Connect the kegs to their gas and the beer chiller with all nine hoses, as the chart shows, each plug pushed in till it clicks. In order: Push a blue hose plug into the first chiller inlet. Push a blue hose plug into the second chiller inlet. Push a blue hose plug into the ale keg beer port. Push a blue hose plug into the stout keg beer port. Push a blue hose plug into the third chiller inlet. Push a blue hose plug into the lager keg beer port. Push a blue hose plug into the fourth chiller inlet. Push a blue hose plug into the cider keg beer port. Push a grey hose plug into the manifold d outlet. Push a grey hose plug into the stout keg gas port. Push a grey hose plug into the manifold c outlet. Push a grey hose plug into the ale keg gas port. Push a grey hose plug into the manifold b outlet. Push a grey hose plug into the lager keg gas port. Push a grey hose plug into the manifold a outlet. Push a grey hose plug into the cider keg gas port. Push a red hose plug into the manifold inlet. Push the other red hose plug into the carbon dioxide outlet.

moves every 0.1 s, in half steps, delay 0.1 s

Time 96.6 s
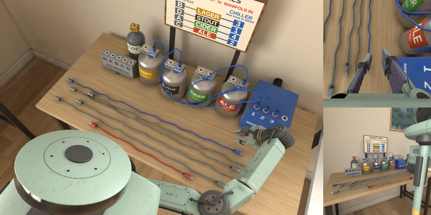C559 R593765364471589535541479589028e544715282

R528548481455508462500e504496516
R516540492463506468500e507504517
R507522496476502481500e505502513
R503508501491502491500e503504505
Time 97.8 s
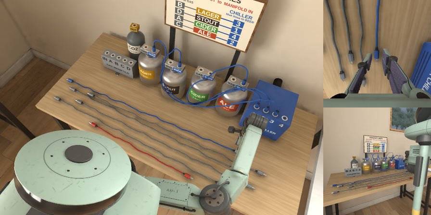C559 R594783361500600500543500590028e546716285

R496538502
R498522501
hold
hold
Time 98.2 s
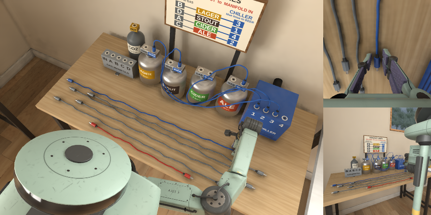C559 R593791362500600500544501590028e547720285

R500498500500500500472
hold
hold
hold
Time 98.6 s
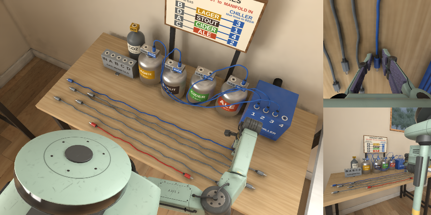C559 R593791362500600500544501590019e547720285

hold
hold
hold
hold
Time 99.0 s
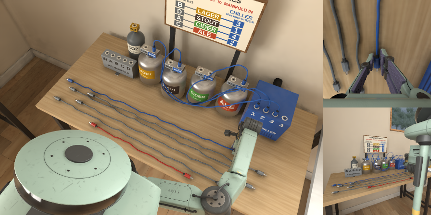C559 R593791362500600500544501590016e547720285

R502472499511506512500
R504444498521510527500
R510420497531518538500
R516414501538522543500
